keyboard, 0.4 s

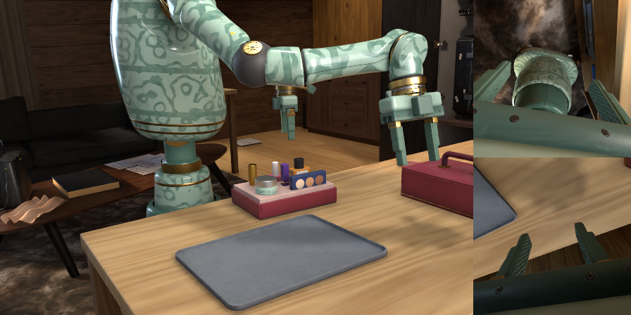R 340 230 864, 8 96 -26, 96 -1 28, 62. L 150 280 1450, 0 100 0, 7 0 -100, 110. Base. Camera 394, -1 24 97, 100 5 0

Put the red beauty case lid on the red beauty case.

B 41 27 5.6
